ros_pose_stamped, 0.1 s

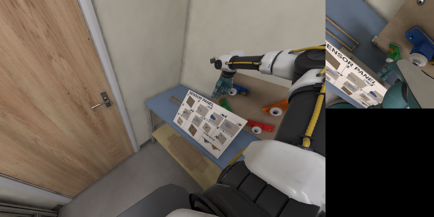R 385 -607 1145, -11 49 -86, 22 -84 -50, 67, tips 15 6 126, 24 88 126, 6 87 126, -10 40 66, -22 39 60. Base. Head -30 42. Camera 65 -49 1544, 64 -37 -67, -50 -87 0
pose: {position: {x: 0.3847, y: -0.6072, z: 1.1446}, orientation: {x: -0.958, y: -0.119, z: 0.023, w: 0.261}}
gripper: {position: 0.0666}
thumb: {thumb_x: 0.0148, thumb_y: 0.0058, thumb_z: 0.1256}
index: {index_x: 0.0242, index_y: 0.0877, index_z: 0.1262}
middle: {middle_x: 0.0060, middle_y: 0.0872, middle_z: 0.1258}
ring: {ring_x: -0.0099, ring_y: 0.0402, ring_z: 0.0659}
little: {little_x: -0.0216, little_y: 0.0387, little_z: 0.0599}
base: {forward: 0.0000, left: 0.0000, turn_left: 0.000}
head: {pan: -0.521, tilt: 0.732}

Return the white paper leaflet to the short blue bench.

pose: {position: {x: 0.3881, y: -0.5825, z: 1.1741}, orientation: {x: -0.958, y: -0.119, z: 0.023, w: 0.261}}
gripper: {position: 0.0955}
thumb: {thumb_x: 0.0148, thumb_y: -0.0122, thumb_z: 0.1236}
index: {index_x: 0.0231, index_y: 0.1030, index_z: 0.1257}
middle: {middle_x: 0.0060, middle_y: 0.1059, middle_z: 0.1255}
ring: {ring_x: -0.0099, ring_y: 0.0403, ring_z: 0.0655}
little: {little_x: -0.0214, little_y: 0.0387, little_z: 0.0599}
base: {forward: 0.0000, left: -0.0001, turn_left: 0.000}
